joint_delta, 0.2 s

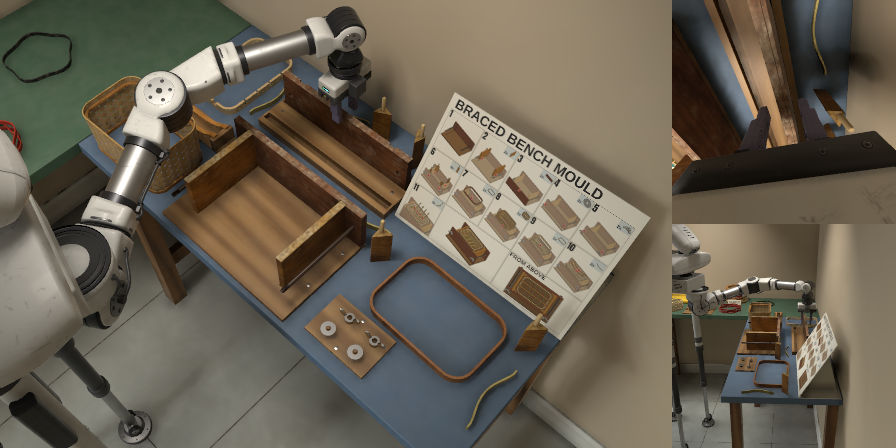R joints -47 105 95 59 74 93 63, 860 191 129, 0 0 -100, 97 26 0, 40. Torso joints 549. Base. Camera 312 -673 1264, 28 46 -84, 85 -52 -1

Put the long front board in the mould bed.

R494485508517511480494500 B500500500
